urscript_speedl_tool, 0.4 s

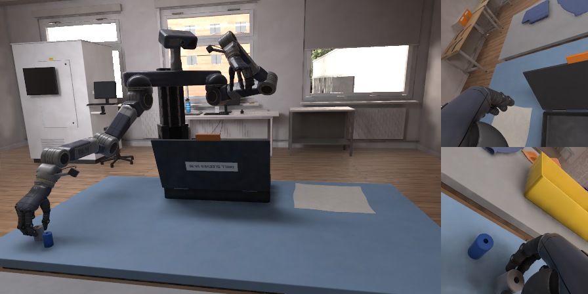R -590 437 861, 0 100 -1, -33 -1 -94, 23, tips 15 28 124, 24 66 125, 6 65 125, -10 40 64, -21 39 57. L 71 26 1278, 0 100 0, -41 0 91, 96, tips 15 12 123, 21 -106 124, 4 -106 125, -13 -107 122, -28 -104 102. Base. Camera 470, -1 21 98, 100 3 0

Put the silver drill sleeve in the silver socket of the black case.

speedl(in_tool([0.001, -0.001, -0.074, 0.00, 0.00, 0.00]), a=5) # right
rq_move(233) # right
set_thumb([0.000, 0.000, 0.000]) # right
set_index([0.000, 0.000, 0.000]) # right
set_middle([0.000, 0.000, 0.000]) # right
set_ring([0.000, 0.000, -0.010]) # right
set_little([0.001, 0.002, -0.006]) # right
speedl(in_tool([0.001, 0.000, 0.000, 0.00, 0.00, 0.00]), a=5) # left
rq_move(0) # left
set_thumb([0.000, 0.000, 0.000]) # left
set_index([0.000, 0.000, 0.000]) # left
set_middle([0.000, 0.000, 0.000]) # left
set_ring([0.000, 0.000, 0.000]) # left
set_little([0.000, 0.000, 0.000]) # left
set_base([0.000, 0.000, 0.000])
